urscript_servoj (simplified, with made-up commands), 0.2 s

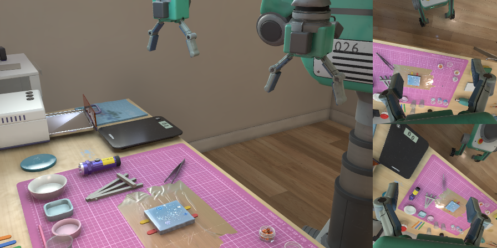R joints 163 -18 -38 123 29 -57 -51, 346 -427 276, 0 0 -100, 0 100 0, 116. L joints 116 3 84 93 115 85 -92, 395 -69 244, 0 1 -100, 0 100 1, 116. Torso joints 223. Base. Camera 1070 180 472, -73 -57 -38, -61 79 -1
right: servoj([2.8533, -0.3112, -0.6585, 2.1504, 0.5009, -0.9989, -0.8895])
right: rq_move(0)
left: servoj([2.0173, 0.0473, 1.4721, 1.6203, 2.0119, 1.4777, -1.6106])
left: rq_move(0)
set_torso([0.223])
set_base([0.000, 0.000, 0.0000])

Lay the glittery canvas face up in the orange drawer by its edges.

right: servoj([2.8558, -0.3164, -0.6561, 2.1521, 0.5023, -0.9998, -0.8873])
left: servoj([2.0174, 0.0524, 1.4726, 1.6245, 2.0120, 1.4770, -1.6105])
set_base([0.000, 0.000, 0.0008])
